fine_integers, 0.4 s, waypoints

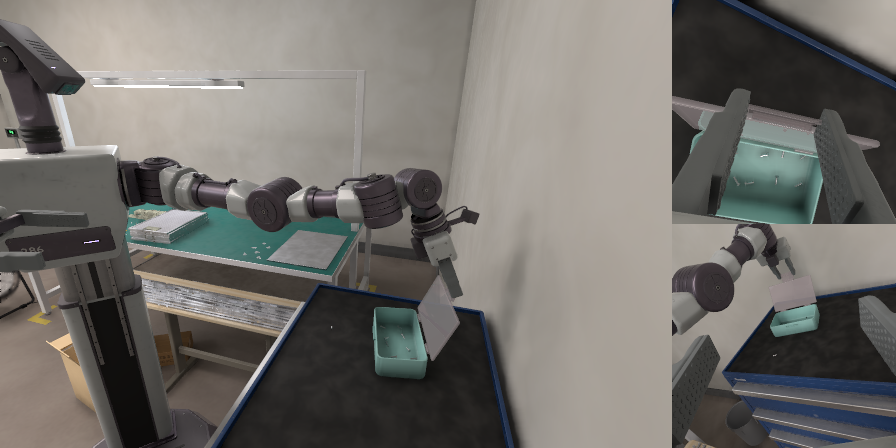R 432 67 329, 32 94 -7, 94 -33 -12, 104. L 615 700 169, 23 36 -90, 83 -55 0, 47. Camera 996 208 522, -81 46 -36, 48 88 2
43235,6744,32895,-15498,-9686,-13208,10400,61455,70037,16851,-25363,-13571,-5677,4671

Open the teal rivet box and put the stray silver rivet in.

43246,6734,32929,-15485,-9686,-13216,10400,61962,70219,16724,-25570,-13549,-5493,3750
